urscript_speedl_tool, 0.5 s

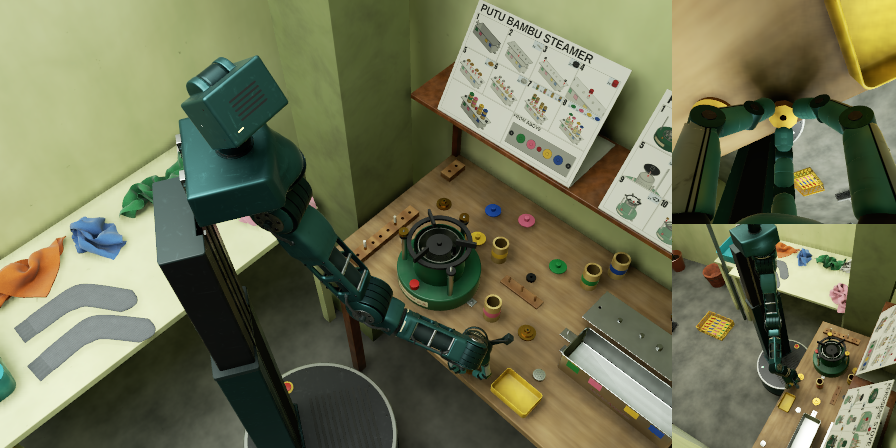R 181 1625 745, 0 100 0, -32 0 -95, 20, tips 0 -19 151, 16 9 151, -16 9 151. Base. Camera 1648, -8 79 61, 99 11 0

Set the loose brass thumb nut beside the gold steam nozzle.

speedl(in_tool([0.000, 0.001, 0.011, 0.00, 0.00, 0.02]), a=5)
rq_move(246)
set_thumb([0.000, 0.000, 0.000])
set_index([0.000, 0.000, 0.002])
set_middle([0.000, 0.000, 0.000])
set_base([0.000, 0.000, 0.000])
